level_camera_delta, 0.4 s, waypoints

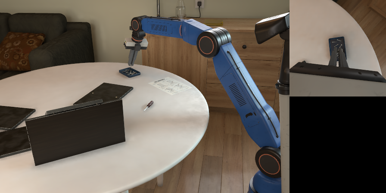R -111 648 1845, -27 92 27, 92 17 35, 7. Camera 1457, -2 43 90, 100 4 0

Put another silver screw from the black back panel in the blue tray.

R502513505501500500501
